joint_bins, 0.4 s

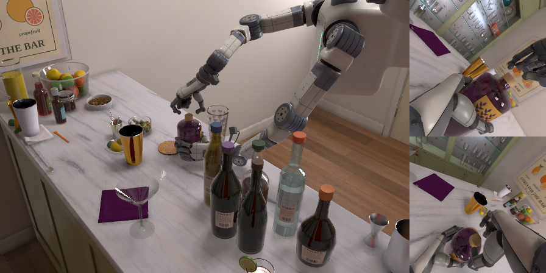R joints 75 4 -95 70 43 -63 71, 533 79 187, 0 1 -100, 99 16 0, 33, tips 16 14 109, 15 80 110, 6 43 74, -10 40 66, -22 39 59. L joints 27 11 -72 33 72 51 75, 542 67 81, 65 -76 1, -76 -65 1, 82, tips 17 9 123, 21 -88 125, 4 -88 125, -13 -89 122, -27 -94 107. Torso joints 813. Camera 361 1308 870, 8 -84 -53, -100 -9 0

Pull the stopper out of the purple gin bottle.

128 128 128 129 128 128 128 87 128 128 128 128 128 128 128 128 128 128 128 128 128 128 128 128 128 128 129 128 128 127 177 127 129 129 128 129 128 128 129 128 128 129 128 128 133 130 128
